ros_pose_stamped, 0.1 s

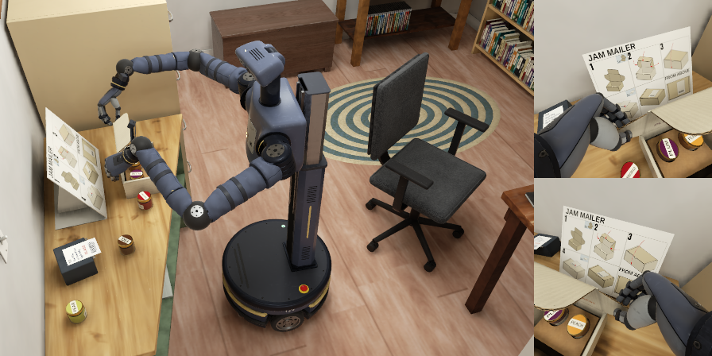R 636 -289 200, -11 46 -88, 99 12 -6, 11, tips 16 33 124, 21 58 125, 4 61 125, -12 62 121, -28 61 109. L 616 3 201, -3 -47 -88, -100 -4 5, 9, tips 15 -34 125, 21 -57 126, 4 -59 126, -12 -60 122, -28 -60 109. Base. Camera 412 1488 1513, -17 -70 -69, -98 22 1
right_pose: {position: {x: 0.6355, y: -0.2892, z: 0.1998}, orientation: {x: -0.647, y: -0.722, z: -0.139, w: 0.199}}
right_gripper: {position: 0.0112}
right_thumb: {thumb_x: 0.0155, thumb_y: 0.0330, thumb_z: 0.1243}
right_index: {index_x: 0.0212, index_y: 0.0578, index_z: 0.1251}
right_middle: {middle_x: 0.0042, middle_y: 0.0606, middle_z: 0.1251}
right_ring: {ring_x: -0.0121, ring_y: 0.0617, ring_z: 0.1214}
right_little: {little_x: -0.0278, little_y: 0.0608, little_z: 0.1094}
left_pose: {position: {x: 0.6160, y: 0.0026, z: 0.2009}, orientation: {x: 0.705, y: -0.667, z: 0.156, w: 0.185}}
left_gripper: {position: 0.0089}
left_thumb: {thumb_x: 0.0151, thumb_y: -0.0338, thumb_z: 0.1245}
left_index: {index_x: 0.0215, index_y: -0.0565, index_z: 0.1260}
left_middle: {middle_x: 0.0036, middle_y: -0.0588, middle_z: 0.1257}
left_ring: {ring_x: -0.0123, ring_y: -0.0596, ring_z: 0.1218}
left_little: {little_x: -0.0281, little_y: -0.0603, little_z: 0.1095}
base: {forward: 0.0000, left: 0.0000, turn_left: 0.000}

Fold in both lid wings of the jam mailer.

right_pose: {position: {x: 0.6319, y: -0.2890, z: 0.1996}, orientation: {x: -0.669, y: -0.701, z: -0.144, w: 0.201}}
right_gripper: {position: 0.0042}
right_thumb: {thumb_x: 0.0145, thumb_y: 0.0370, thumb_z: 0.1243}
right_index: {index_x: 0.0212, index_y: 0.0538, index_z: 0.1251}
right_middle: {middle_x: 0.0042, middle_y: 0.0556, middle_z: 0.1251}
right_ring: {ring_x: -0.0121, ring_y: 0.0577, ring_z: 0.1214}
right_little: {little_x: -0.0278, little_y: 0.0548, little_z: 0.1094}
left_pose: {position: {x: 0.6126, y: 0.0016, z: 0.2007}, orientation: {x: 0.723, y: -0.647, z: 0.158, w: 0.184}}
left_gripper: {position: 0.0000}
left_thumb: {thumb_x: 0.0151, thumb_y: -0.0388, thumb_z: 0.1245}
left_index: {index_x: 0.0214, index_y: -0.0505, index_z: 0.1260}
left_middle: {middle_x: 0.0036, middle_y: -0.0528, middle_z: 0.1257}
left_ring: {ring_x: -0.0123, ring_y: -0.0536, ring_z: 0.1218}
left_little: {little_x: -0.0271, little_y: -0.0543, little_z: 0.1095}
